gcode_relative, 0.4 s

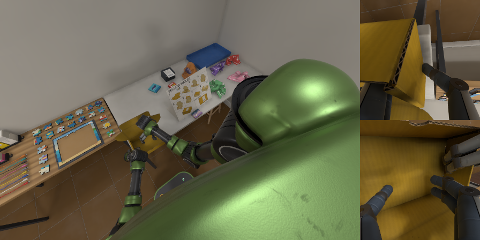R 503 -38 62, 3 46 -89, -3 89 46, 66, tips 0 -57 146, 12 26 147, -12 26 147. L 492 75 27, 50 -17 -85, 25 97 -4, 4, tips 0 10 144, 12 -13 145, -12 -9 144. Base. Camera 88 -41 925, 40 -30 -86, -59 -80 0

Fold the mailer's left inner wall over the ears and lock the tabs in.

T1 G91 G1 X6.9 Y55.7 Z16.6 A-1.5 B0.0 C0.5 S36.5
T1 M100 (thumb) 0.0 30.7 -0.5
T2 G91 G1 X-0.5 Y0.1 Z0.0 A0.0 B0.2 C0.0 S0.0
